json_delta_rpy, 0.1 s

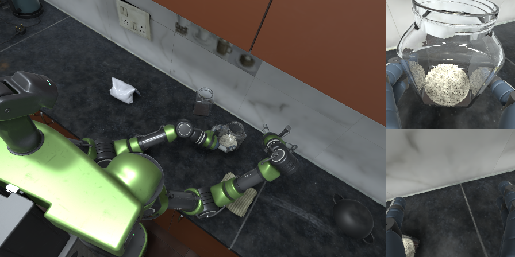R 597 -610 1083, 76 -31 -58, -38 -93 0, 126, tips 0 -75 146, 12 74 147, -12 74 147. L 582 -419 955, 67 -64 -38, -69 -72 0, 85, tips 0 49 145, 12 -53 147, -12 -53 147. Camera -123 -361 1942, 56 9 -82, 37 -92 15

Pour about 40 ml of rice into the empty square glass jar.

{"left": {"position": {"x": 1.6, "y": 7.2, "z": 4.7}, "rotation": {"roll": 0.8, "pitch": -0.3, "yaw": 0.3}, "grip": 0.56}}
